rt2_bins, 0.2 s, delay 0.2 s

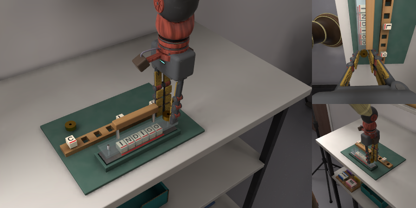R 563 -12 76, 0 0 -100, 99 11 0, 30. Camera 69 340 597, 65 -42 -64, -52 -86 3

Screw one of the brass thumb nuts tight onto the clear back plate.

0 128 128 128 128 128 45 211
